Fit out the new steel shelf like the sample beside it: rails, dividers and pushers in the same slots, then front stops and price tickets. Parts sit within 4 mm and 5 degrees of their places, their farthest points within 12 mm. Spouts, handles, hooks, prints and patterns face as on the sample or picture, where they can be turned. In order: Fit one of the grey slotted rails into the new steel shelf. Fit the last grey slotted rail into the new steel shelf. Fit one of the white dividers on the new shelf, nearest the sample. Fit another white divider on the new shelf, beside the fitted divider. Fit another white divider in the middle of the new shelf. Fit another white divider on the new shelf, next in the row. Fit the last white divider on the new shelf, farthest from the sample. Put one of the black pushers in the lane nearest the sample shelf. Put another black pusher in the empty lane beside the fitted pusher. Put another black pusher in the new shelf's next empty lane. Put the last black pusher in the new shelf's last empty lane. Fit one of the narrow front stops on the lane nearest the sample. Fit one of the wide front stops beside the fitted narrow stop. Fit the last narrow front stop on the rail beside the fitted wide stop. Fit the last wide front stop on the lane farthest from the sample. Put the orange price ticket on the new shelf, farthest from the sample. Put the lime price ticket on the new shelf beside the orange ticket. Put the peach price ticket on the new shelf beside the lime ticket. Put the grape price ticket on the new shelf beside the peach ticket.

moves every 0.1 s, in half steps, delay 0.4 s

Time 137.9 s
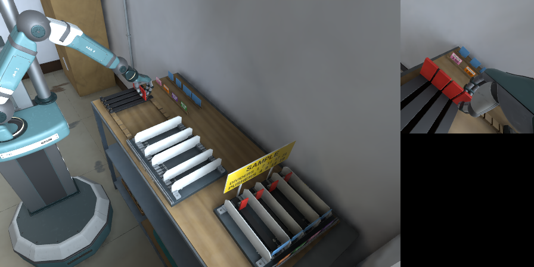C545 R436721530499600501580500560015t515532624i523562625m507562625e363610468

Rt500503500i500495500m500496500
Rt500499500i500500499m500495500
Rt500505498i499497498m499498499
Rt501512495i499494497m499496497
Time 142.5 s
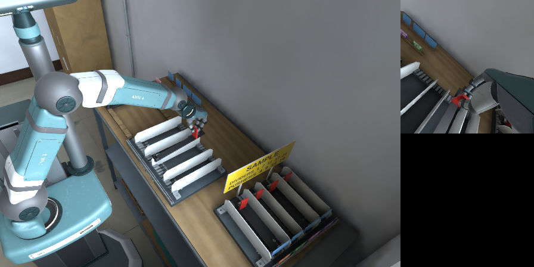C545 R506693437496600499580504560001t515538624i524554625m507554625e425603366

B509500500
hold
hold
hold
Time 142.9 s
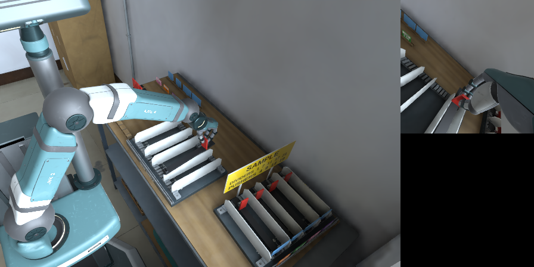C545 R514693426496600499580504560001t515537624i524553625m506554625e432603357

hold
hold
hold
R513526493500506503500
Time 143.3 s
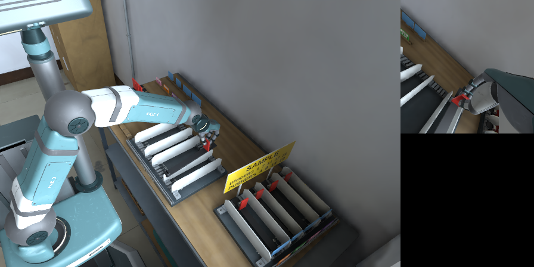C545 R514693425496600499580504560001t515537624i524553625m506554625e432603356

R524554486499510507500
R522570489499508507500
R509564495500504503500
R500540497
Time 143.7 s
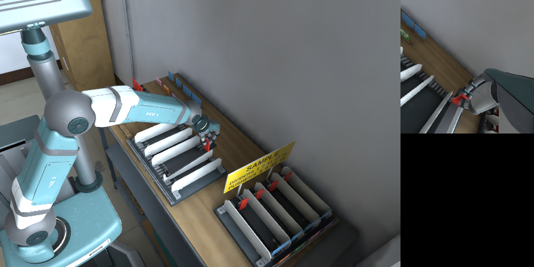C545 R515693425496600499580504560001t515537624i524553625m506554625e433603357

hold
hold
hold
hold
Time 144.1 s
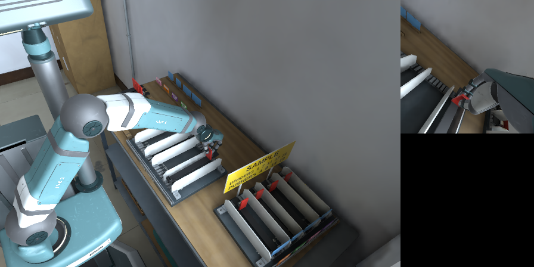C545 R518707423493600499583507555001t515537624i524553625m506554624e439608360

hold
hold
R500502500
R499508502
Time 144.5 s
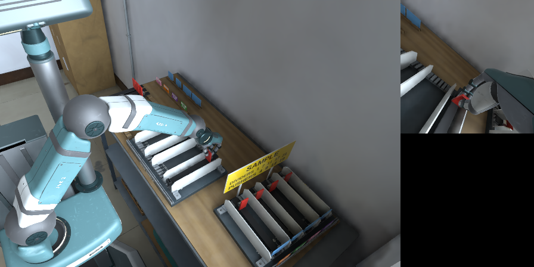C545 R518708423493600499583506555001t515537624i524553625m506554624e439608360

R499510502
R498512499
R498510499
R500510500
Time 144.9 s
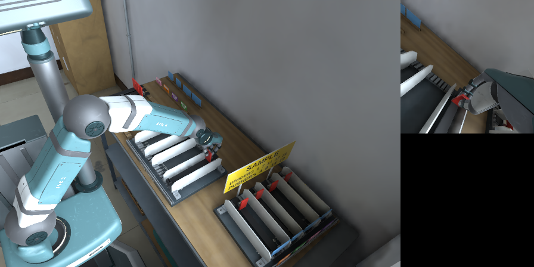C545 R518708423493600499583506555001t515537624i524553625m506554624e439608360

R502510501
R502508501
R502508501
R502510501
